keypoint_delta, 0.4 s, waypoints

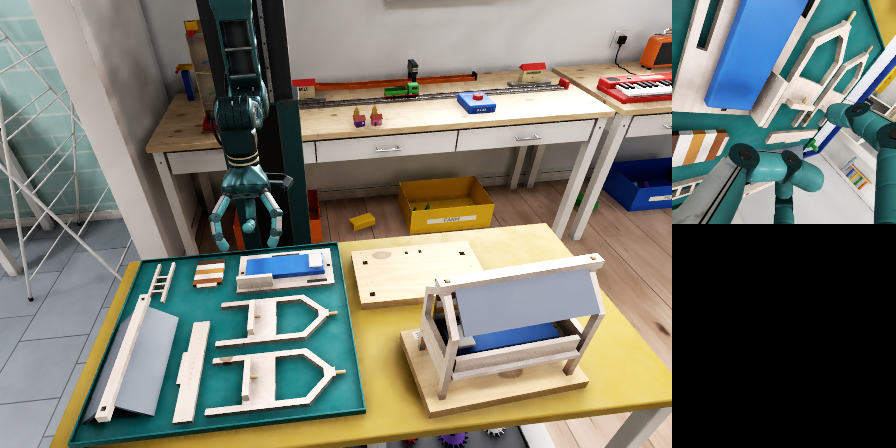R -186 515 617, 6 75 -66, 8 -67 -74, 67, tips 0 24 119, 44 25 153, -44 25 153. Base. Camera 619, -2 61 79, 100 4 0

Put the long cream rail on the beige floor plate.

R500500500494552557506449443t500401537i529516500m471516500 B500500500
